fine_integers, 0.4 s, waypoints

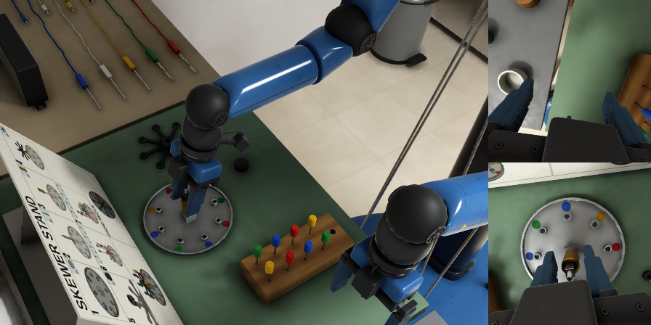R 650 -213 62, 25 1 -97, 1 -100 -1, 38. L 563 160 131, 17 0 -99, 0 -100 0, 94. Base. Camera 970 361 954, -40 -50 -77, -80 59 3
64969,-21274,6203,-31098,-139,-3962,3770,56307,16015,13107,-31280,5,-2685,9400,0,0,0

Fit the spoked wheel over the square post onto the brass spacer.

64584,-21785,11945,-31215,-11,-3556,4970,56297,16027,13106,-31288,3,-2687,9400,27,-3,2
